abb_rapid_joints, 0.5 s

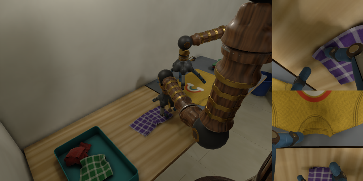R joints 55 55 -111 101 50 -79 -78, 576 -194 123, 1 0 -100, -70 71 -1, 88, tips 0 -53 179, 146 0 157, 0 54 179, -146 0 157. L joints -3 2 -24 90 11 -87 -62, 505 -24 25, 0 -20 -98, -2 98 -20, 50, tips 0 34 178, 146 0 157, 0 -35 179, -146 0 158. Torso joints 598. Base. Camera -43 625 778, 67 -48 -57, -63 -78 -8
T_ROB_R: MoveAbsJ [54.7,54.9,-110.6,100.8,50.3,-79.1,-78.2], vmax, fine, tool0;
T_ROB_R: g_MoveTo 87.7;
T_ROB_R: Set_thumb [0.0,-53.5,178.6];
T_ROB_R: Set_index [145.8,0.0,157.3];
T_ROB_R: Set_middle [0.2,53.9,178.6];
T_ROB_R: Set_ring [-146.3,0.0,157.2];
T_ROB_L: MoveAbsJ [-2.9,2.0,-24.0,90.4,11.2,-86.6,-61.9], vmax, fine, tool0;
T_ROB_L: g_MoveTo 49.7;
T_ROB_L: Set_thumb [0.0,34.4,178.5];
T_ROB_L: Set_index [145.6,0.0,157.2];
T_ROB_L: Set_middle [0.3,-34.9,179.0];
T_ROB_L: Set_ring [-145.9,0.0,157.7];
Set_torso [597.5];
Set_base [0.0,0.0,0.0];

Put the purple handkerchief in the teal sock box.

T_ROB_R: g_MoveTo 88.1;
T_ROB_R: Set_thumb [0.0,-53.4,178.6];
T_ROB_R: Set_index [145.8,0.0,157.2];
T_ROB_R: Set_middle [0.2,54.3,178.1];
T_ROB_R: Set_ring [-145.6,0.0,157.3];
T_ROB_L: MoveAbsJ [-2.6,2.4,-23.5,93.9,10.7,-91.0,-61.3], vmax, fine, tool0;
T_ROB_L: g_MoveTo 50.0;
T_ROB_L: Set_thumb [0.0,35.5,179.1];
T_ROB_L: Set_index [145.1,0.0,157.9];
T_ROB_L: Set_middle [0.3,-34.9,179.3];
T_ROB_L: Set_ring [-145.9,0.0,157.8];
Set_base [0.1,-0.2,0.0];
